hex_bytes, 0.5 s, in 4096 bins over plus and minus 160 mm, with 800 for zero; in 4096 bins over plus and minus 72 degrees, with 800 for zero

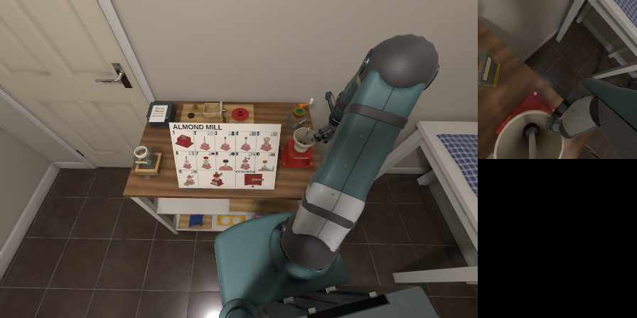R 325 702 527, -60 80 1, 80 60 0, 0, tips 16 40 124, 16 53 125, 6 45 63. Base. Head -12 58. Camera 1703, 0 85 52, 100 0 0

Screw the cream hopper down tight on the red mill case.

68B759882800A7FB52FFF800800800800800800800800800800800800800800
